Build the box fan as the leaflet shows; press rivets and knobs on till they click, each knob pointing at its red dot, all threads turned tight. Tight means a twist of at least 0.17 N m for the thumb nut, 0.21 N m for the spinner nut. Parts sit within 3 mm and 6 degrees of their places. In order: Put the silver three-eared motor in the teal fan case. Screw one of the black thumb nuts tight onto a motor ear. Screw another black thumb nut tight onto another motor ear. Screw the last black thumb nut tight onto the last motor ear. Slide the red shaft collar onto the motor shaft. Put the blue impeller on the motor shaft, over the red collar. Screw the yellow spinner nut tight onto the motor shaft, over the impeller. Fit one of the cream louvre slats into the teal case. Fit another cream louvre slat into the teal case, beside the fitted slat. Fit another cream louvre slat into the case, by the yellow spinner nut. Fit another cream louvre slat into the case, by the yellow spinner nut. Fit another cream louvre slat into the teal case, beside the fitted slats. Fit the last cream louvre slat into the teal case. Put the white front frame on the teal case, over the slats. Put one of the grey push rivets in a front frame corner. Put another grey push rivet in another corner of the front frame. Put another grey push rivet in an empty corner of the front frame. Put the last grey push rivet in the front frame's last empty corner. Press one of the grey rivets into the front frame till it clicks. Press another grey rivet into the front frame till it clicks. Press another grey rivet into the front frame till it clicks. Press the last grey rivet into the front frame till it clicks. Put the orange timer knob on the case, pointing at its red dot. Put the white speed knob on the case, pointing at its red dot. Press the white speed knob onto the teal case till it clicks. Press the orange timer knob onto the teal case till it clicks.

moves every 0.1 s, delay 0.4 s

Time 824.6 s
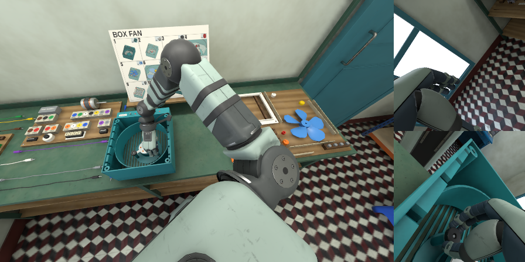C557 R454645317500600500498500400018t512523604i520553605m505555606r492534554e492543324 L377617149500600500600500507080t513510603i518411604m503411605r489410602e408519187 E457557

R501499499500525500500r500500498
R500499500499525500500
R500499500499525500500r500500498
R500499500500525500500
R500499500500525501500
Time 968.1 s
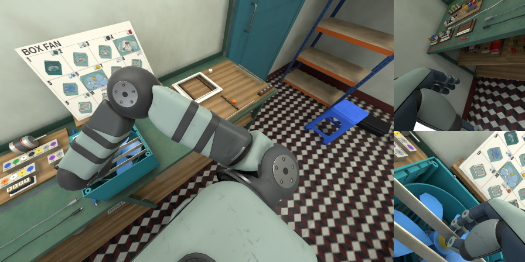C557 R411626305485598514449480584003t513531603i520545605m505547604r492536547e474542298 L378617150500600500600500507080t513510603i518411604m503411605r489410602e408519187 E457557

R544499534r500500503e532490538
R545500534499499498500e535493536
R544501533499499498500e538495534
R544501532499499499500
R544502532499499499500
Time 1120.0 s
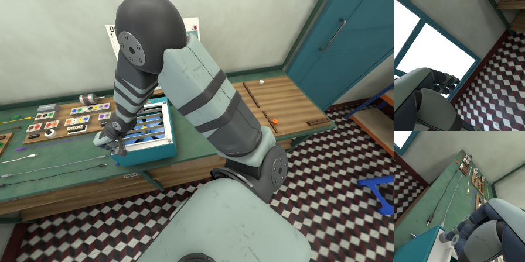C557 R416622308487599499401487494000t517537567i515536603m505536563r492534555e485522303 L385617139500600500599500515080t513510603i518411604m503411605r489410602e411520180 E452557

R499484513500501500500i500499500
R496486527500503500500i500497499
R493491541500504500500
R490495550500504500500
R489496553500505500500i500498500
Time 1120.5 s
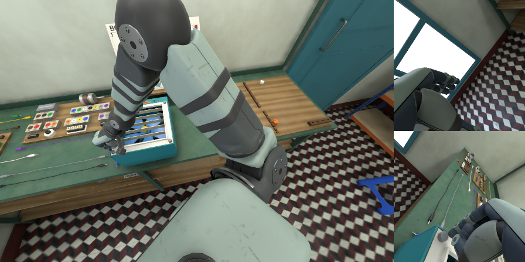C557 R417619307490599499401490494000t517537567i514543605m505536563r492534555e488519301 L385617139500600500599500516080t513510603i518411604m503411605r489410602e413519179 E452557

R489495553501505501500
R489495553501505501500
R489495553500505500500i500501500
R490496552500505500500
R490498549500505501500
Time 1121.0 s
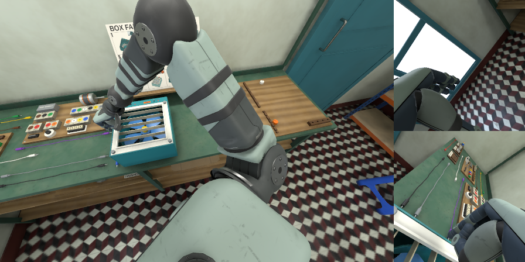C557 R412615329490600499401490501000t517537567i514540604m505536563r492534555e490523310 L385617139500600500599500516080t513510603i518411604m503411605r489410602e412519179 E452557

R494506534
R498514517501502501500
R500511506
hold
R501499499500500500500
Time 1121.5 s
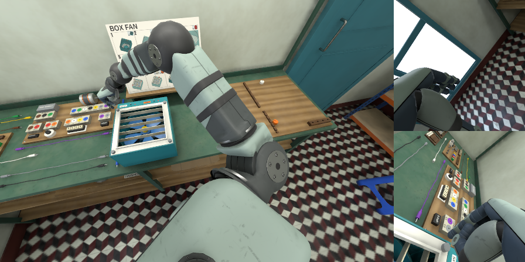C557 R406613358490599500401490511000t517537567i515540604m505536563r492534555e488537322 L385617139500600500599500515080t513510603i518411604m503411605r489410602e412519179 E452557

hold
hold
hold
hold
R502505499
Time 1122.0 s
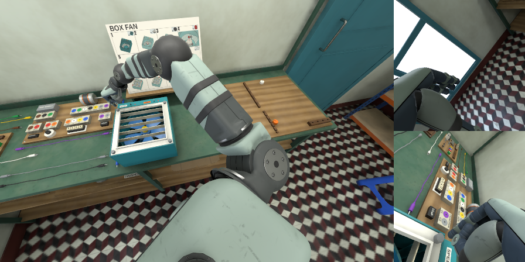C557 R405618363490599501401490512000t517537567i515540604m505536563r492534555e487542325 L385617139500600500599500515080t513510603i518411604m503411605r489410602e412520179 E452557

R502510500
R501511500
R501509500
R501509500
R502511500
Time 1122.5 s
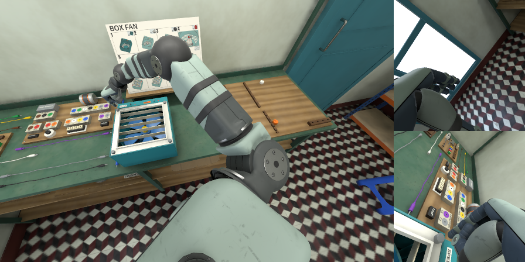C557 R405619362490599501401490512000t517537567i515540604m505536563r492534555e487542325 L385617139500600500599500515080t513510603i518411604m503411605r489410602e412519179 E452557

R503514499i499504502
R503518500
R503518500i499504502
R504518500i499503501
hold
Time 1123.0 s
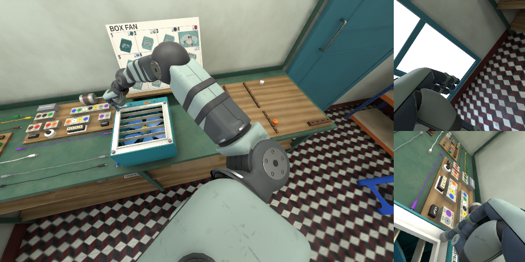C557 R404622363488599502401488512000t517537567i515539604m505536563r492534555e485545326 L385617139500600500599500515080t513510603i518411604m503411605r489410602e412520179 E452557

hold
R505509500i499506502
R505500500i499507502
R503493500i499506502
R503486498
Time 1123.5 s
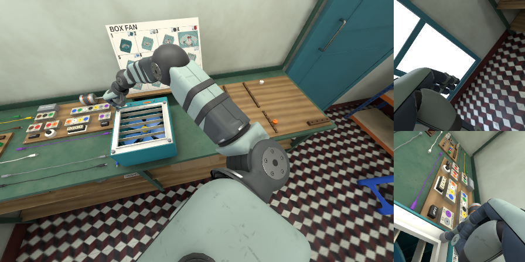C557 R403623364487599502402487512000t517537567i515536603m505536563r492534555e485546327 L385617140500600501599500515080t513510603i518411604m503411605r489410602e411520180 E452557

R508482489501499500500i500501500
R515485479501498501500
R520490468500496500500i500498499
R524493461500496500500i500498500
R525495459500496500500i500499500
